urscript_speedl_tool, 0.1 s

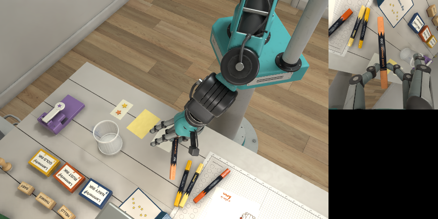R 27 705 374, -34 94 3, -94 -34 -9, 11, tips 0 -13 121, 19 67 122, 0 12 123, -19 67 122. Camera 1647, -1 83 56, 100 1 0

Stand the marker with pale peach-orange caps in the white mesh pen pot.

speedl(in_tool([-0.067, 0.138, -0.017, -0.09, -0.28, -0.66]), a=5)
rq_move(255)
set_thumb([0.000, 0.000, 0.000])
set_index([0.000, 0.000, 0.000])
set_middle([0.000, 0.000, 0.000])
set_ring([0.000, 0.000, 0.000])
